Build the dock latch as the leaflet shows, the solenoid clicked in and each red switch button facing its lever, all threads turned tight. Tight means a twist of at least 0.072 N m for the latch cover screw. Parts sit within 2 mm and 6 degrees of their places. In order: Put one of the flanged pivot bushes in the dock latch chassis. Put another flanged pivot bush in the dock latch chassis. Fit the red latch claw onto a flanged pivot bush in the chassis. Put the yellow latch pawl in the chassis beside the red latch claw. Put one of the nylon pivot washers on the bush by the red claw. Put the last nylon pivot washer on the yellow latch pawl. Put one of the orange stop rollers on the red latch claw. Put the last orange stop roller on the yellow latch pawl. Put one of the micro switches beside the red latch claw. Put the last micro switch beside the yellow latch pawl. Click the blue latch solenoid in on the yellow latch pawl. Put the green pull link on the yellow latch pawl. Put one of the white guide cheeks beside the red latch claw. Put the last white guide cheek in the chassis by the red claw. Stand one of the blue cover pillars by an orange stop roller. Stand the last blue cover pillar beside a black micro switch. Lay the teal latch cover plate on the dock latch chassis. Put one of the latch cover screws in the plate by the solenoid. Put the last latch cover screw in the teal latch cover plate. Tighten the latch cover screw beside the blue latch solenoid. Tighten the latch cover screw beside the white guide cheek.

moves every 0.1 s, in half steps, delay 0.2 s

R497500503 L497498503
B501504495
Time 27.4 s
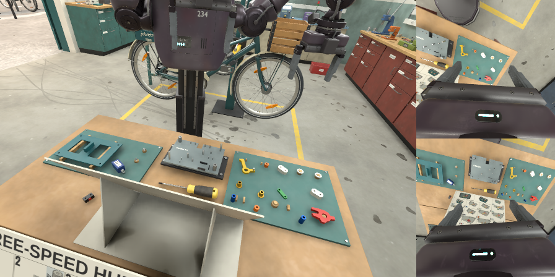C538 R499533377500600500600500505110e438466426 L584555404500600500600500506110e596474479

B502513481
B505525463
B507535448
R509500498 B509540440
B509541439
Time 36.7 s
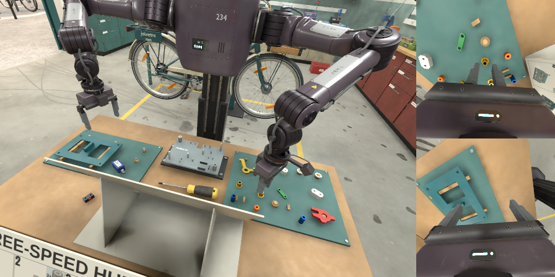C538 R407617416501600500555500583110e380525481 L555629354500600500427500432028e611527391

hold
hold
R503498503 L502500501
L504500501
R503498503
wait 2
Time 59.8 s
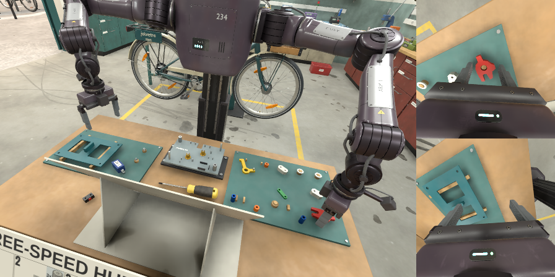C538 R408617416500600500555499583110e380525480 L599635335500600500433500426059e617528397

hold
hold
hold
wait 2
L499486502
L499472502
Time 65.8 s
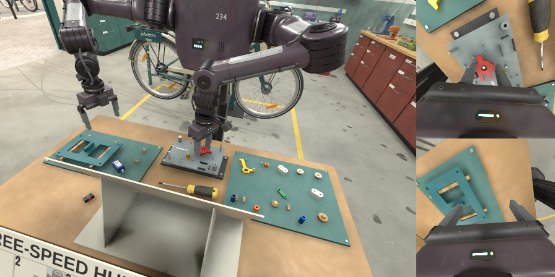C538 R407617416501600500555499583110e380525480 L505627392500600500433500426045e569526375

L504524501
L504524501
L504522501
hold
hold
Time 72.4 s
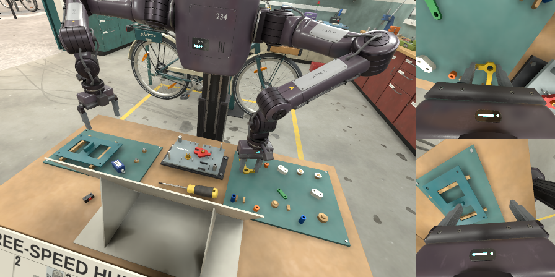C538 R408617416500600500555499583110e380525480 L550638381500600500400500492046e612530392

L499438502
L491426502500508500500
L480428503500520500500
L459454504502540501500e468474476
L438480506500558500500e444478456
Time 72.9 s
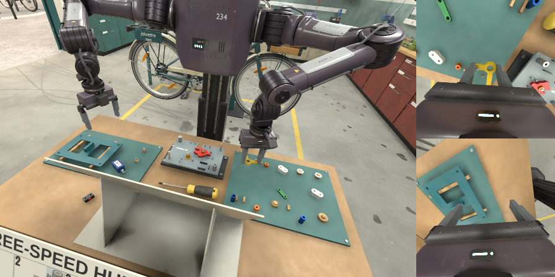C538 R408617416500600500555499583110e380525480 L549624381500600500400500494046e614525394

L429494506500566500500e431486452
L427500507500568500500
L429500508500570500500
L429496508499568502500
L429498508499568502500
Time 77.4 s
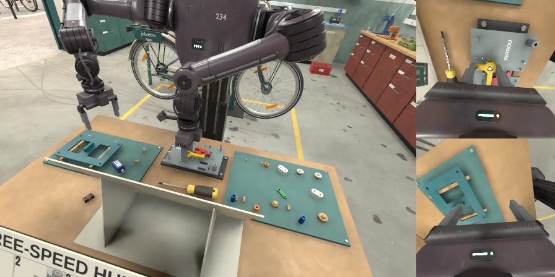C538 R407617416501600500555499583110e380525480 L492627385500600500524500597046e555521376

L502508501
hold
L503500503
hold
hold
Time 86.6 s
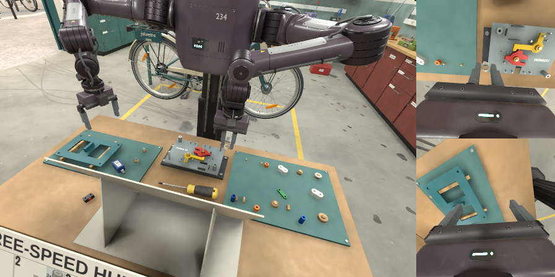C538 R407617416500600500555499583110e380525480 L525618391501600500403501525022e595522382

L433508509e420494487
L458518506e452510492
L482524503
L498522501
L504514501
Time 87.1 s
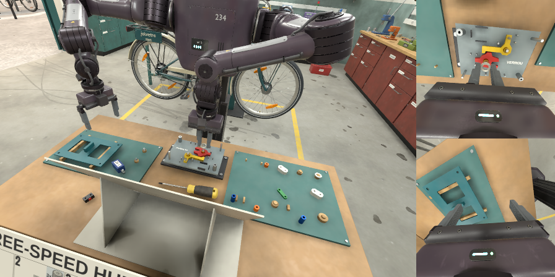C538 R407617416501600500555499583110e380526481 L506621393501600501403500524022e571521376

L504506501
hold
hold
hold
hold
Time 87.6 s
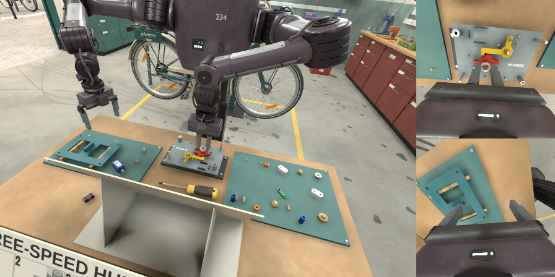C538 R407617416501600500555499583110e380525480 L506624393500600501403500524022e570523376

hold
hold
L506498502
hold
hold
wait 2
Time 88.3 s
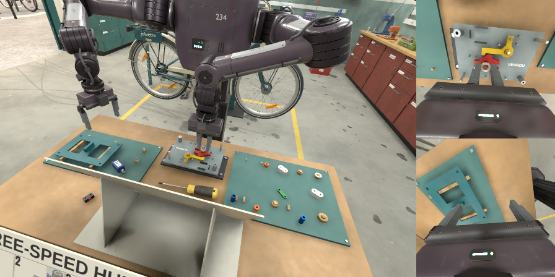C538 R407617416501600500555499583110e380525480 L506624393500600501403500524022e570523376

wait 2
L501506502
L501512502
L502512501
L502508501
L502506501
L501506502
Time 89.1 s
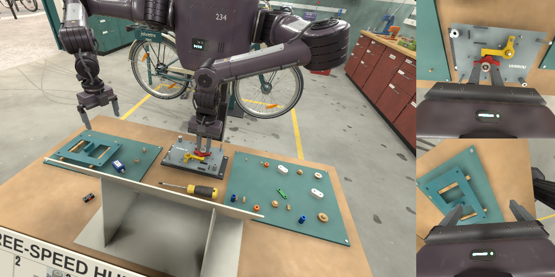C538 R407617416501600500555499583110e380525480 L506626393500600501403500524022e570525375

hold
L504500501
hold
hold
L501502502
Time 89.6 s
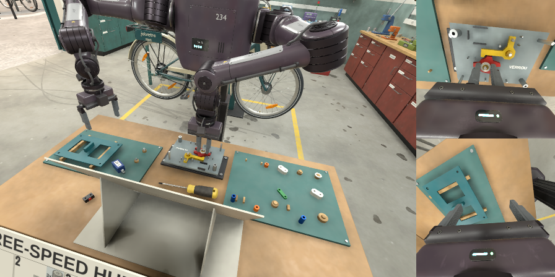C538 R407617416501600500555499583110e380525480 L506627393500600501403500524022e570525375

L501504502
hold
hold
L502500501
hold
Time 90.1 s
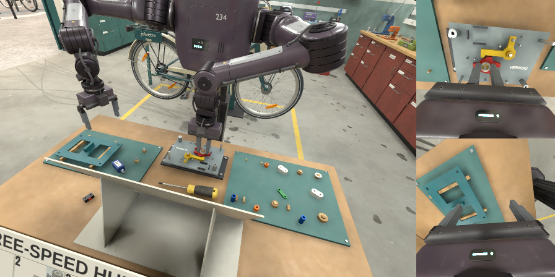C538 R407617416501600500555499583110e380525480 L506628393500600501403500524022e569526375

L504500501498498501510
L504500501498498501506
L503498503500500500500
hold
hold
L502500501
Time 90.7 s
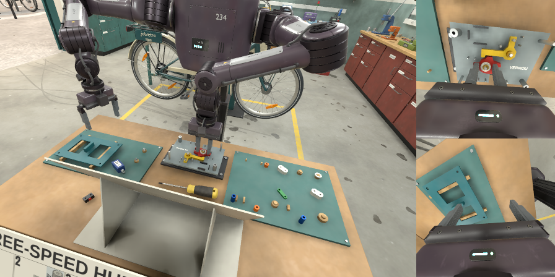C538 R407617416501600500555499583110e380525480 L506628393500600500403500524030e570526375

hold
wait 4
L502488501
L504476501500500500509
L513462500
L528454498500498500500
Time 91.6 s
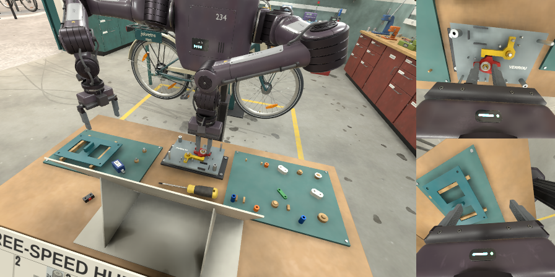C538 R407617416501600500555499583110e380525480 L506626393500600500403500524028e570525375

L558464494500492500500
L586482490500488500500e588482520
L602494489500488500500e600488530
L605498485500488500500
L605500485500488500500
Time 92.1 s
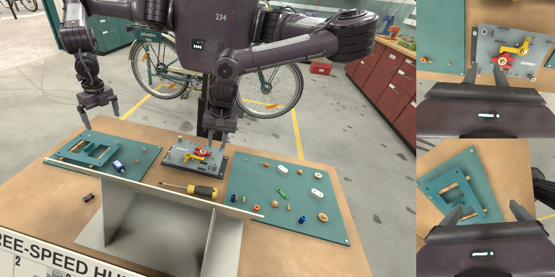C538 R407617417501600500555499583110e380525480 L521618391500600500402500517037e584520378

L602500487500488500500
L603500489500488500500
L603500489501488498500
L604498487501486498500
L605498485498486499500
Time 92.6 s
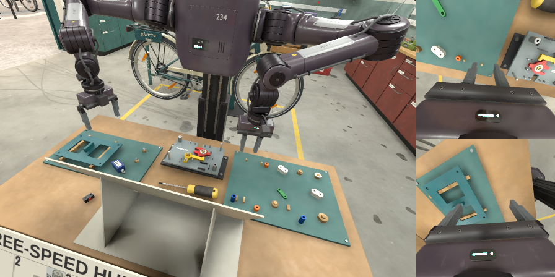C538 R408617416501600500555499583110e380525481 L549618387499600500400499506037e614521395

L602500487498488499500
L602500489501488498500
L602500487501486498500
L602500487500486500500
L600498488500488500500
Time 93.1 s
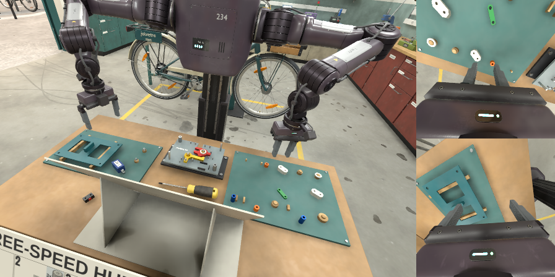C538 R408617417500600500555499583110e380525480 L578618383500600500400500493037e634527421

L602500489501488498500
L600500488499488498500e508500542
L595504489499488498500e507488533
L574520491500490500500
L548534493500494500500
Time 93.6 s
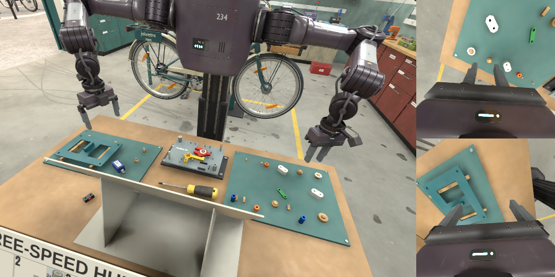C538 R408617416500600500555499583110e380525480 L606619379500600500402500481037e639532441

L524538497
L506536500
L499524502
L499514504
hold
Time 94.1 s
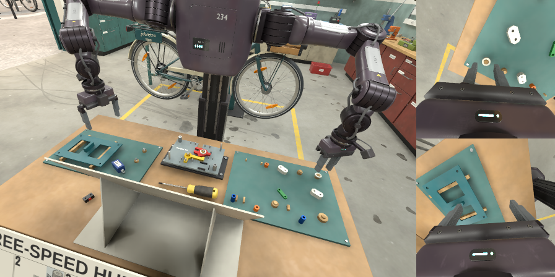C538 R408617416500600500555499583110e380525480 L615628378500600501403500478037e639530441

hold
hold
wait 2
L496498501
L495498503
hold
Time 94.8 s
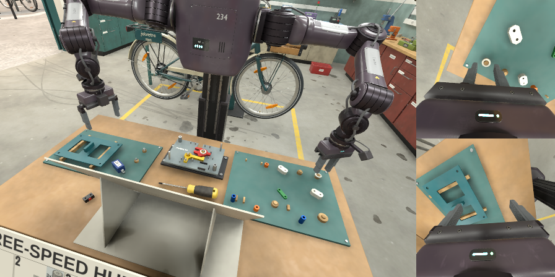C538 R408617416500600500555499583110e380525480 L615629378500600500403500477037e639530441

hold
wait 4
L499508502
L499518502
L499522502
L499522502
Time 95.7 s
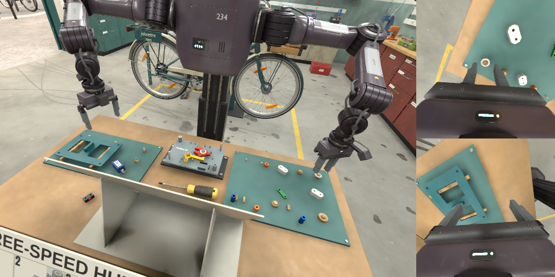C538 R408617416500600500555499583110e380525480 L614630378500600500403500477037e639530440

L501518502
L501510502
L499504502
hold
hold
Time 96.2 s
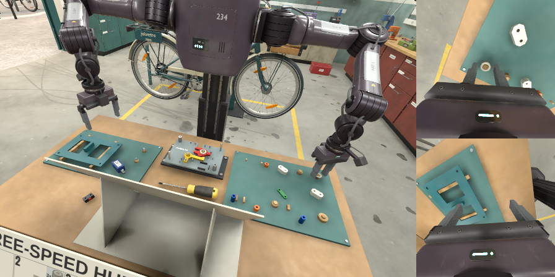C538 R408617416500600500555499583110e380525480 L615635378500600501403500477037e638530438

L499498502498500499475
hold
hold
hold
hold
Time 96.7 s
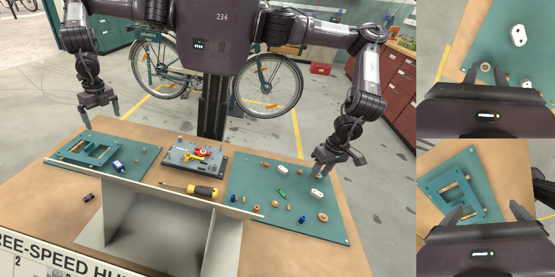C538 R408617416500600500555499583110e380525480 L614635378500600500403500478036e638530438

hold
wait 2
L499488502
L499474502
L499454502
L497438503
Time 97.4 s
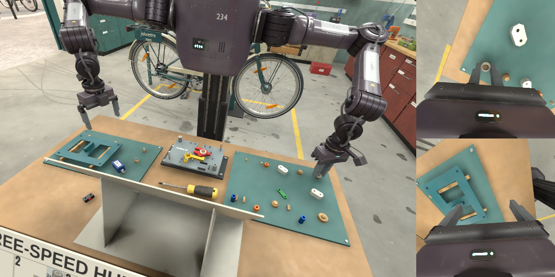C538 R408617416500600500555499583110e380525480 L614634378500600500403500478021e639530439

L476434503
L452442507
L425466507502498501500
L403488509
L393498510
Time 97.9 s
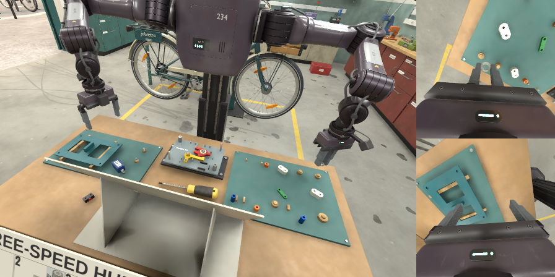C538 R408617417500600500555500583110e380525480 L609619379500600499403500477021e639530442

L393500510500498500500
L395500510
L394498512
Re503498497 L394498512e457492406
L393500510499498502500
